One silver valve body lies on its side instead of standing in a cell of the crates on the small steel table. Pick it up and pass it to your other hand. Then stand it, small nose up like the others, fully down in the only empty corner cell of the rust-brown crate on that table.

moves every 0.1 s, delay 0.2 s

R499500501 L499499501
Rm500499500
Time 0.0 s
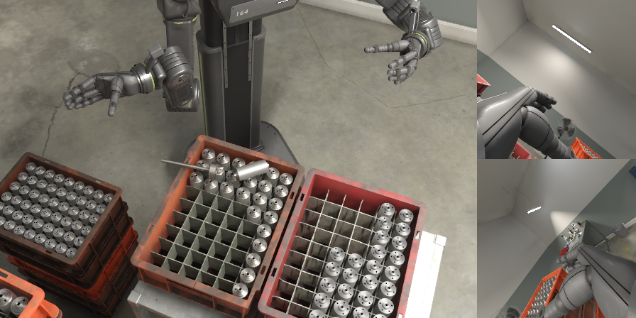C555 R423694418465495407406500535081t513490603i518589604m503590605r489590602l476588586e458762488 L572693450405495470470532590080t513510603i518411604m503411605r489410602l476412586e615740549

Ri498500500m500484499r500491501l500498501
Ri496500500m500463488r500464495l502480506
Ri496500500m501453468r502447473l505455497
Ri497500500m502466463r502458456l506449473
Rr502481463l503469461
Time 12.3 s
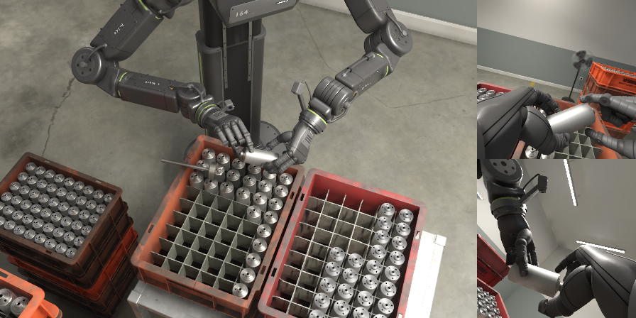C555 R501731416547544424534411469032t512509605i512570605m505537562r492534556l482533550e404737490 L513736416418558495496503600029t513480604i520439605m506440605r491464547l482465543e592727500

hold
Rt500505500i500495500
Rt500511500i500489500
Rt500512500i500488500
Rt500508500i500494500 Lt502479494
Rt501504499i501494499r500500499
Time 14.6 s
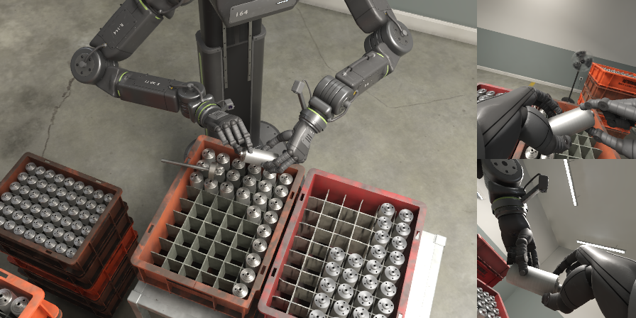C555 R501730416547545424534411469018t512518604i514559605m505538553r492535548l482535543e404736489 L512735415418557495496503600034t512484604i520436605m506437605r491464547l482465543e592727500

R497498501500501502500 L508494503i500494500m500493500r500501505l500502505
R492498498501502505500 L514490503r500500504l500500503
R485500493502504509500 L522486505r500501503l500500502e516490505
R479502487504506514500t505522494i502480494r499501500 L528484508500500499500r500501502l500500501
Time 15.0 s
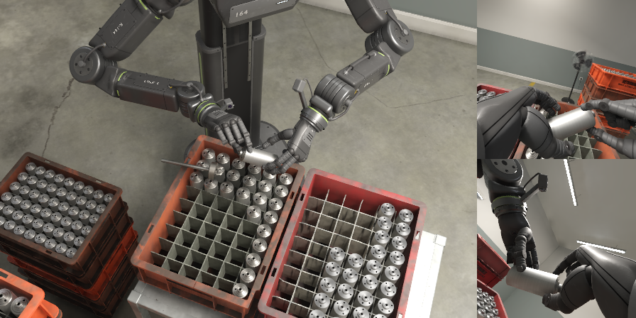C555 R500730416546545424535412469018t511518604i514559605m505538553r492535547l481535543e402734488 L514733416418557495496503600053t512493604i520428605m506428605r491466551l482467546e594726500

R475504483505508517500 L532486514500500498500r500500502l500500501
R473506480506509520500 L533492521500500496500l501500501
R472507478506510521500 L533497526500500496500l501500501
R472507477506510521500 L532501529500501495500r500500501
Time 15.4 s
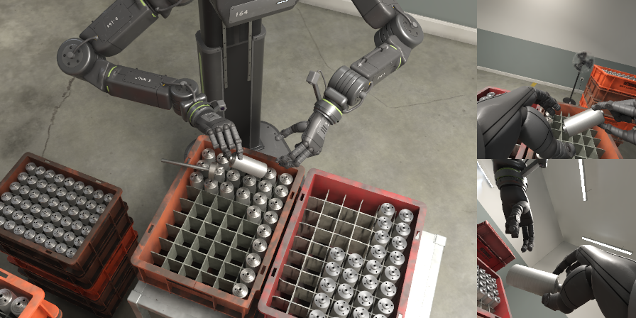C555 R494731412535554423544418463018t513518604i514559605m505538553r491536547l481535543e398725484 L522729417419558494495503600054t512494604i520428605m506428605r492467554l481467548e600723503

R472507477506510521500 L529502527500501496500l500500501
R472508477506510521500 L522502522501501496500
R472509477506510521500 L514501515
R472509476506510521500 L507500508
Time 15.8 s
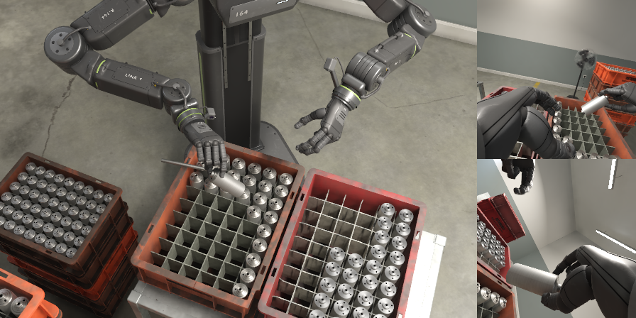C555 R482735402508566425559436450018t513518605i514559605m505538553r491536547l481535543e396711478 L534729427422563494496504600054t512494604i520428605m506428605r492467555l482467549e611722513

R472509476506509521500
R473509477506509521500 Ll500501501
R473509477506509521500
R473509477506510521500
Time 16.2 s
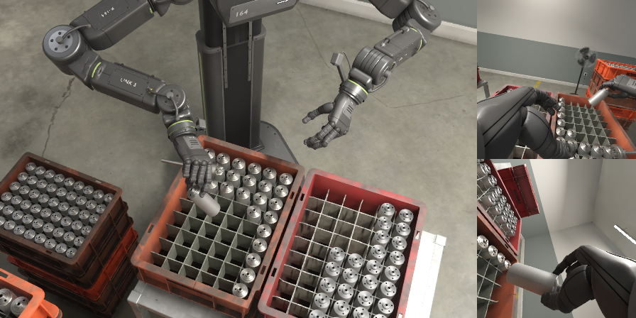C555 R471739393483570431566456439018t514518605i514559605m505538553r491536547l481535543e398711474 L536729430423564495496503600054t512494604i520428605m506428605r492467555l482467549e612722515

R473510477506510521500
R473510477506510521500
R475511478506509520500
R476513479505508519500
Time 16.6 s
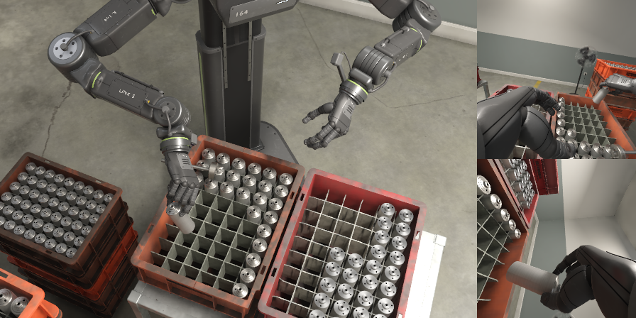C555 R461743385458567439567478429018t514518605i514559605m505538553r491536547l481535543e402714470 L536729430423564495496503600054t512494604i520428605m506428605r492467555l482467550e612722515

R481514484504507516500
R486513489503505512500
R492508494501503507500
R496503498
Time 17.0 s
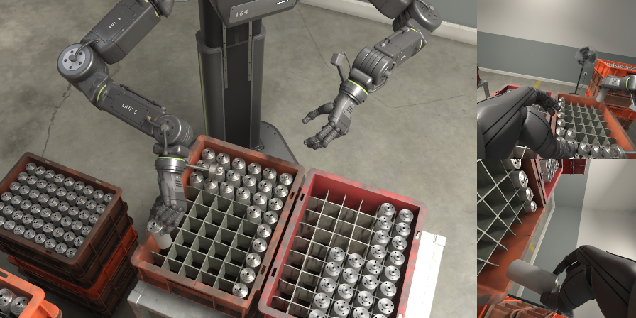C555 R452748378439560448563497422018t515518605i514559605m505538553r491536547l481535543e407718467 L536729430423564495496503600054t512494604i520428605m506428605r492467555l482467550e612722514

R499500500500501501500
hold
hold
hold
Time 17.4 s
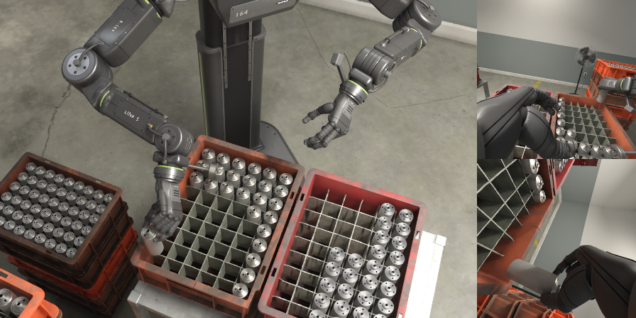C555 R450749376435558450561500421018t515518605i514559605m505538553r491536547l481535543e408719466 L536729430423564495496503600054t512494604i520428605m506428605r492467555l482467550e612722515

hold
R500503501499500502500
R499508500499500503500t500522493
R498516499500500505500
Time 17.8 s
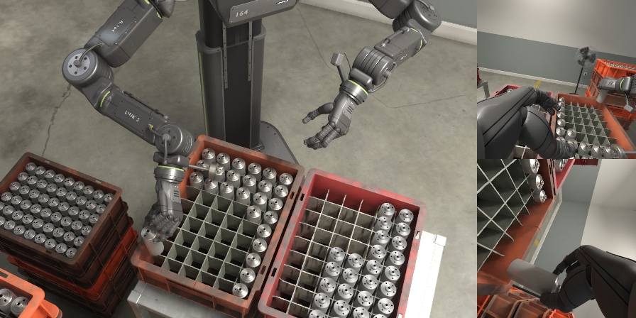C555 R450749376435558450561500421018t515518605i514559605m505538553r491536547l481535543e408719466 L536729430423564495496503600054t512494604i520428605m506428605r492467555l482467550e612722515

R498521498500500506500
R498524499
R498523499
R498520500
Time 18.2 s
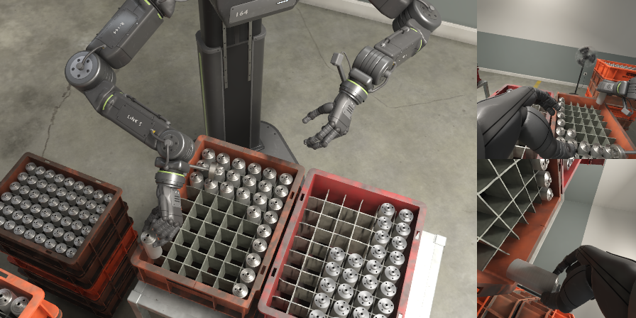C555 R449754375432554450561503421017t515519604i514560606m505538553r491536547l481535543e409721466 L536729430423564495496503600054t512494604i520428605m506428605r492467555l482467550e612722514

R499519501e504505500
R501519502
R502519502
R503521503
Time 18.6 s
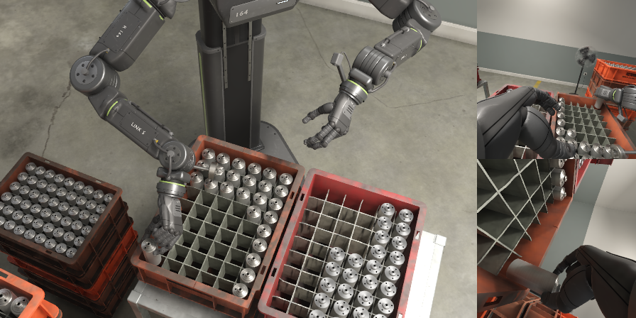C555 R449762375431553450561504421017t515519604i514560606m505538553r491536547l481535543e411724466 L536729430423564495496503600054t512494604i520428605m506428605r492467555l482467550e612722514

R504525504
R503525502t505518495i502481493
R499525499t503510498i500492498
R497524497t503504500i499502501m500500501r500499501l501500501
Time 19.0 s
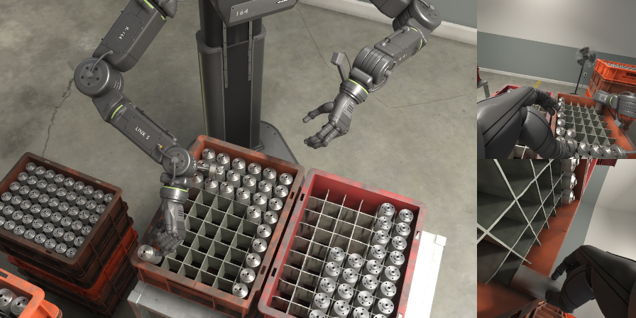C555 R450769376431553450561504421005t511525603i515548603m505538553r491536547l481535543e414728467 L537729430423564495496503600054t512494604i520428605m506428605r492467555l482467550e612722515

R495522496t503503500i498508503m500499503r500499502l501499502
R494518495i499507503r500499503l501499503
R494513496
Rt504504501i499506502m500500503r500499503l500499503 L498500500
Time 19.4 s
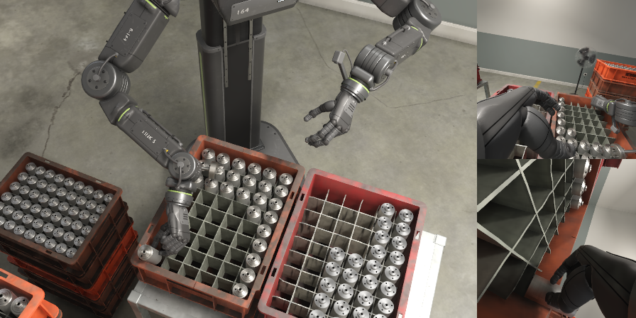C555 R451776376431552450560504420010t509520604i514548603m505537555r491535549l482534544e416731467 L537729430423564495496503600054t512494604i520428605m506428605r492467555l482467550e612722514

R497503499t502503501i499506502
Ri499506501 L500499503
Rt498505499i500502500m500500502r500500502l500500501
R499498500t497505499i500499500l500500501
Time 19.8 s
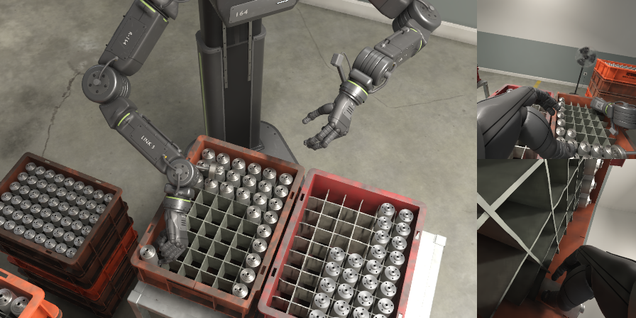C555 R450779375431553450561504421013t516521605i513555606m505537558r491534552l482533547e416732467 L536729430423564495496503600054t512494604i520428605m506428605r492467555l482467550e612722515

Rt496505499i500499500m500500502r500500502l501500501
Rm500500502r500500502l501500501
Rt495505499l500500501
R500499500t495506499m500500502l500500501
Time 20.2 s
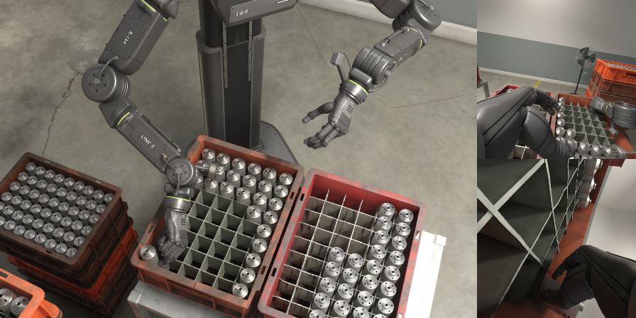C555 R450779375431553450561504421012t516522605i513556606m505537560r491534554l482533548e416732467 L536729430423564495496503600054t512494604i520428605m506428605r492467555l482467550e612722515

R500499501t494506499l500500501 L500499501
R501500501
Rt494506498
R501499501t494505498
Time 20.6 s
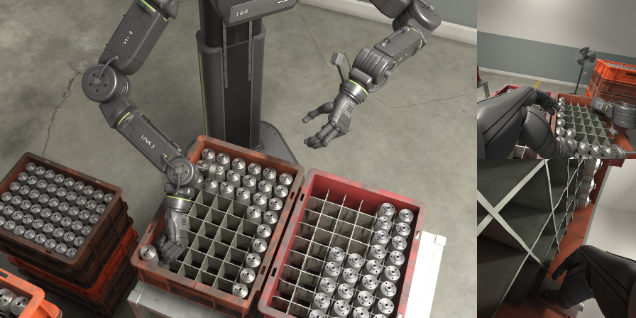C555 R450779376431553450561504421010t515523605i513555605m505537562r491534555l482533550e416732467 L536729430423564495496503600054t512494604i520428605m506428605r492467555l482467550e612722515

hold
R500499501
Rt495503499
hold
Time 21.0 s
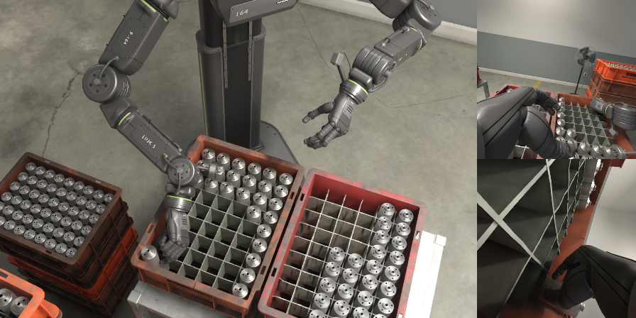C555 R451779376431553450561504421008t513525604i513555605m505537562r491534555l482533550e416732468 L536729430423564495496503600054t512494604i520428605m506428605r492467555l482467550e612722515

R500499501
Rt496502499
hold
Rt497501499
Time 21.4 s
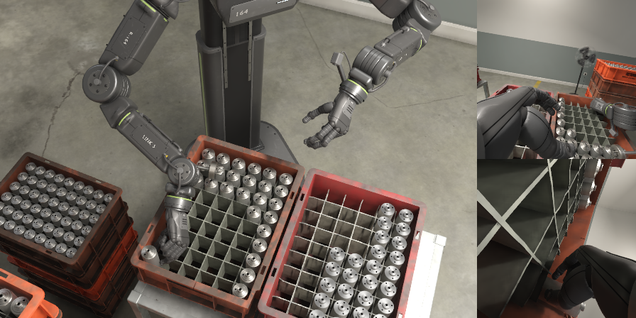C555 R451779376431553450561504421008t511525604i513555605m505537562r491534555l482533550e416732468 L536729430423564495496503600054t512494604i520428605m506428605r492467555l482467550e612722514

hold
Rt498501500
R501498501t499501500
R501498502
Rt500501500
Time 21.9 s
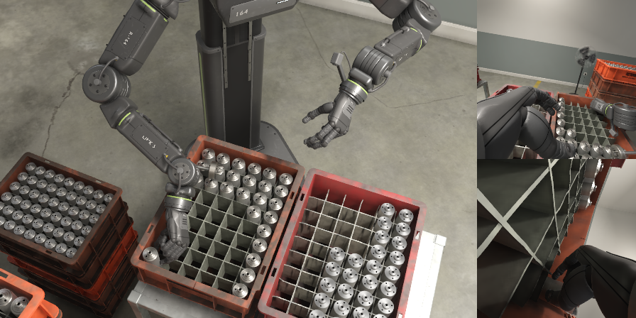C555 R451779376431553450561504421009t510524604i513556605m505537562r491534555l482533550e416732468 L536729430423564495496503600054t512494604i520428605m506428605r492467555l482467550e612722515

R501499503
R501499503t501501500
R502499503t501500500
R502499503t502499500
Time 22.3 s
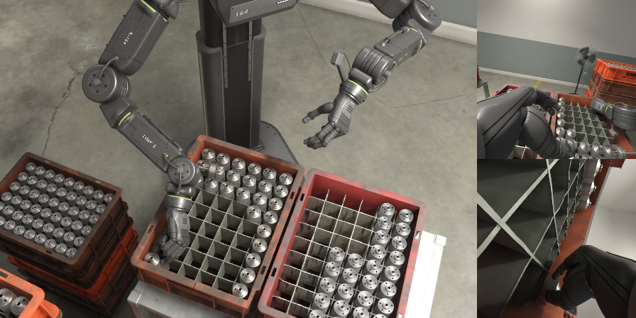C555 R451779376431553450561504421009t510524604i513556605m505537562r491534555l482533550e416732468 L536729430423564495496503600054t512494604i520428605m506428605r492467555l482467550e612722515

R502499503
R502499504
hold
R501499503
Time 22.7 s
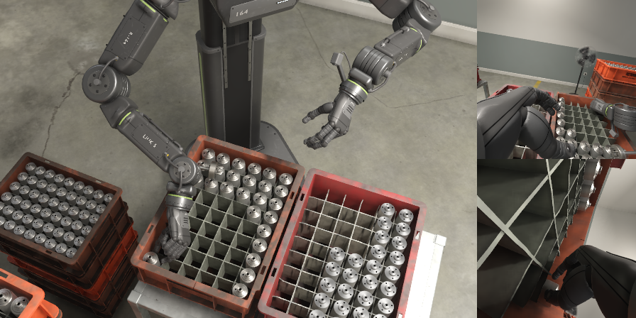C555 R451779377431553450561504421010t512524604i513556605m505537562r491534555l482533550e416732468 L536729430423564495496503600054t512494604i520428605m506428605r492467555l482467550e612722515

hold
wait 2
R502497502t500494500i499505500
R505494504t500490500i499509500
R509488507i500508500
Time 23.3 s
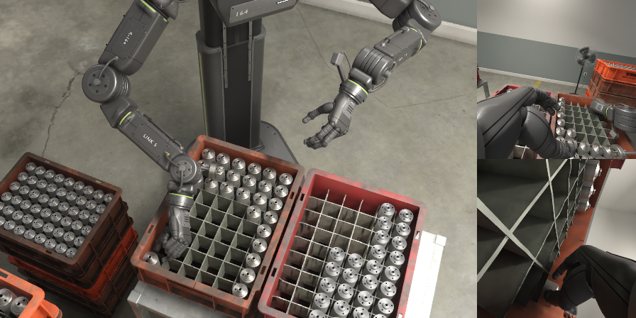C555 R452779378431553450561504421010t512524604i513556605m505537562r491534555l482533550e416732468 L536729430423564495496503600054t512494604i520428605m506428605r492467555l482467550e612722515

R513483510
R515476513500499499500
R514470516500498497500
R506463519500494494500
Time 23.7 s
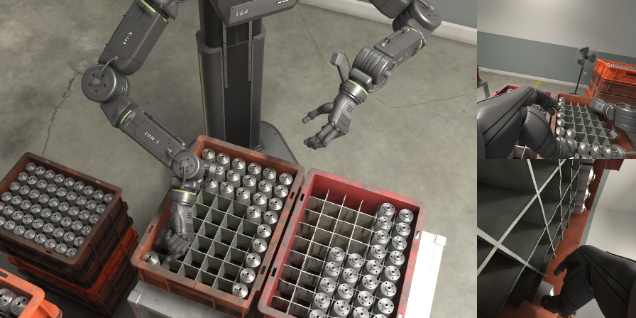C555 R455776380431553450561504421024t512514604i513564605m505537562r491534555l482533550e415731468 L536729430423564495496503600054t512494604i520428605m506428605r492467555l482467550e612722515

R497458522500491490500
R489454523500489488500
R486454523500488487500
R488462519500489489500
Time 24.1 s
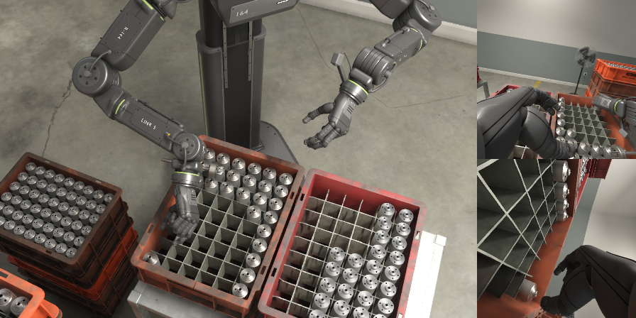C555 R457763386440558445567499426024t512514604i513565605m505537562r491534555l482533550e405722471 L536729430423564495496503600054t512494604i520428605m506428605r492467555l482467550e612722515

R492472515501492491500
R496484509501495495500
hold
hold
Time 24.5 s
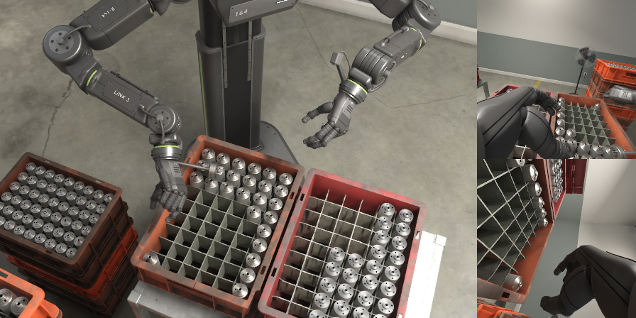C555 R453751392454565439574490434024t512514604i513565605m505537562r491534555l482533550e395706476 L536729430423564495496503600054t512494604i520428605m506428605r492467555l482467550e612722515

hold
hold
hold
hold
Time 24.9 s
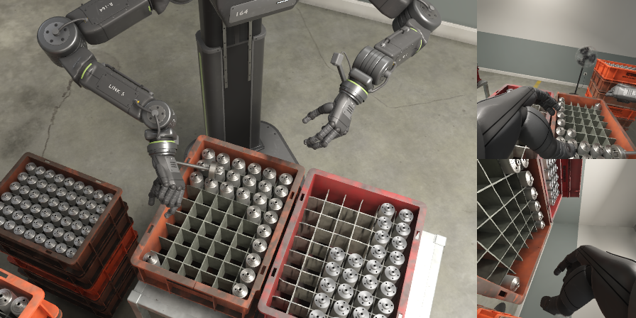C555 R453750392456566439575490435024t512514604i513565605m505537562r491534555l482533550e395705476 L536729430423564495496503600054t512494604i520428605m506428605r492467555l482467550e612722515

hold
hold
hold
hold
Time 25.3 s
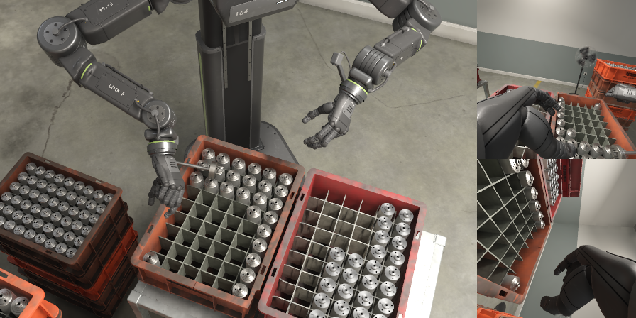C555 R453750392456566439575490435024t512514604i513565605m505537562r491534555l482533550e395705476 L536729430423564495496503600054t512494604i520428605m506428605r492467555l482467550e612722515

hold
hold
hold
hold
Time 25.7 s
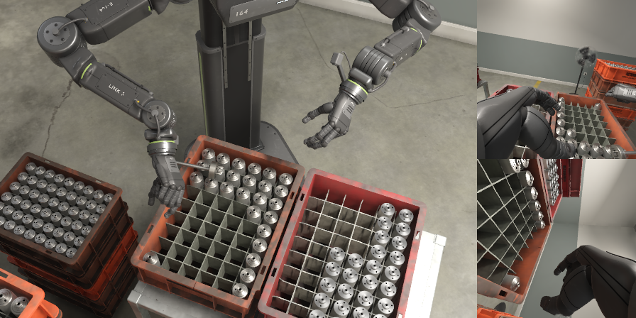C555 R453750392456566439575490435024t512514604i513565605m505537562r491534555l482533550e395705476 L536729430423564495496503600054t512494604i520428605m506428605r492467555l482467550e612722515

done
